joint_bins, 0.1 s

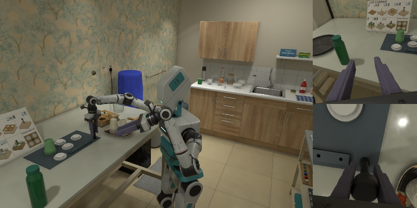R joints 116 26 -114 47 -65 97 68, 598 -287 1128, 0 0 -100, -76 -64 0, 37. L joints 90 55 -26 99 -99 90 14, 539 293 1400, 83 -38 -41, -42 -91 0, 42. Torso joints 395. Base. Camera 764 1302 1920, -37 -87 -34, -92 39 2

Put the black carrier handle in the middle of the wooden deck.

129 127 128 125 128 130 127 1 128 128 128 128 128 128 128 84 128 128 128 128
